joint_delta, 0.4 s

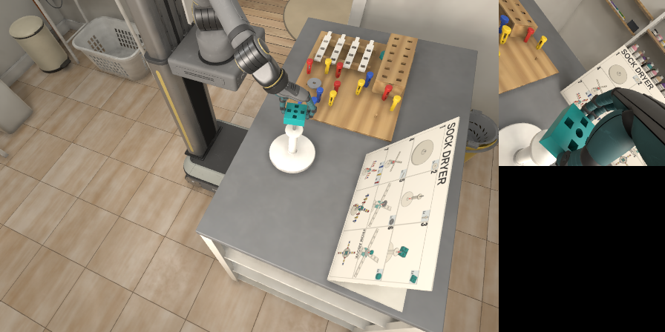R joints 66 20 24 94 29 48 -71, 451 -265 1065, 0 0 -100, 98 19 0, 51, tips 12 9 104, 18 72 105, 4 72 105. Torso joints 586. Base. Camera 595 -787 1717, -26 43 -87, 91 40 -7

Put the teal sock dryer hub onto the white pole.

R497524500523503458478485t501520497i500487499m500492499 B500500500
